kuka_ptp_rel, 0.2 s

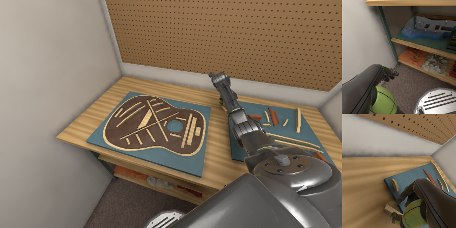R joints 37 40 0 63 -5 -98 76, 466 -628 901, 0 0 -100, -20 -98 0, 9, tips 15 30 124, 16 64 125, 6 44 74, -10 40 66, -21 39 60. L joints -60 8 14 135 38 -47 1, 146 220 773, -8 -38 -92, -98 -13 14, 96, tips 15 12 123, 21 -106 124, 4 -106 125, -13 -107 122, -28 -104 102. Torso joints 462. Base. Head -29 46. Camera 91 -39 1434, 61 -33 -72, -48 -88 0

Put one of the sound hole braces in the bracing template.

R: PTP_REL {A1 -1.08, A2 -0.45, A3 0.22, A4 -0.24, A5 -0.10, A6 1.02, A7 0.72}
R: GRIP(9.5)
